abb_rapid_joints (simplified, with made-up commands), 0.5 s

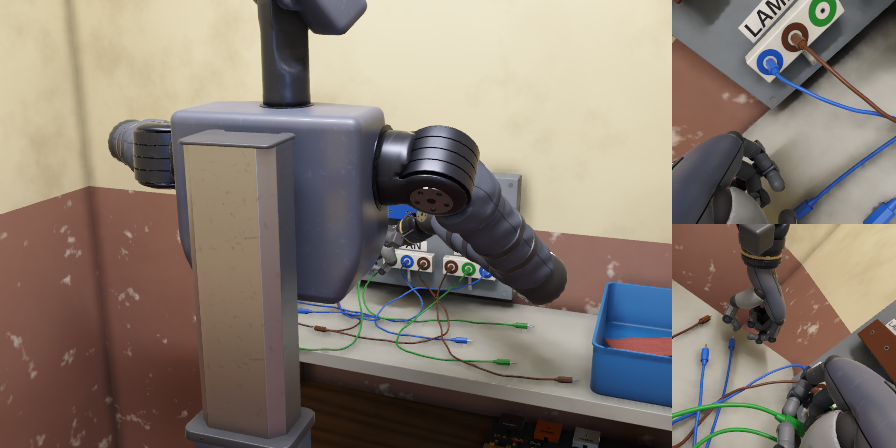R joints 41 26 -55 94 67 -46 -31, 537 25 98, 20 27 -94, 27 91 31, 0, tips 18 40 104, 19 60 107, 6 45 62, -10 43 56, -22 42 51. L joints 85 48 -124 111 23 -56 94, 519 226 39, 3 9 -100, -100 3 -3, 8, tips 18 -31 106, 18 -64 108, 6 -43 74, -10 -41 66, -22 -40 59. Torso joints 760. Base. Camera -971 -456 673, 90 34 -28, 35 -94 -2
T_ROB_R: MoveAbsJ [41.2,26.3,-55.4,93.9,66.9,-45.5,-30.8], v10, fine, tool0;
T_ROB_R: g_MoveTo 0.0;
T_ROB_R: Set_thumb [17.6,40.4,104.4];
T_ROB_R: Set_index [18.7,60.0,106.8];
T_ROB_R: Set_middle [6.4,45.2,62.2];
T_ROB_R: Set_ring [-10.3,42.8,56.1];
T_ROB_R: Set_little [-21.9,41.7,50.6];
T_ROB_L: MoveAbsJ [84.9,47.8,-124.1,110.5,23.4,-55.5,94.1], v10, fine, tool0;
T_ROB_L: g_MoveTo 8.1;
T_ROB_L: Set_thumb [17.8,-30.6,106.4];
T_ROB_L: Set_index [17.9,-64.2,107.7];
T_ROB_L: Set_middle [6.2,-43.2,73.9];
T_ROB_L: Set_ring [-10.1,-40.5,66.2];
T_ROB_L: Set_little [-21.7,-39.5,59.3];
Set_torso [759.9];
Set_base [0.0,0.0,0.0];

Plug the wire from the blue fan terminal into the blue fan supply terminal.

T_ROB_R: MoveAbsJ [46.5,13.7,-55.9,70.5,83.8,-46.4,-58.7], v200, fine, tool0;
T_ROB_R: g_MoveTo 0.2;
T_ROB_R: Set_thumb [20.6,59.4,91.3];
T_ROB_R: Set_index [22.5,40.0,93.8];
T_ROB_R: Set_middle [6.5,44.4,62.8];
T_ROB_R: Set_ring [-10.7,42.2,55.9];
T_ROB_R: Set_little [-21.2,40.9,51.3];
T_ROB_L: MoveAbsJ [85.1,48.1,-124.7,109.7,23.1,-53.7,93.3], v20, fine, tool0;
T_ROB_L: g_MoveTo 8.3;
T_ROB_L: Set_thumb [17.2,-30.0,105.6];
T_ROB_L: Set_index [17.8,-64.2,107.5];
T_ROB_L: Set_middle [6.2,-43.3,74.1];
T_ROB_L: Set_ring [-10.1,-40.5,65.7];
T_ROB_L: Set_little [-21.4,-39.5,59.4];
Set_base [0.2,0.0,0.0];
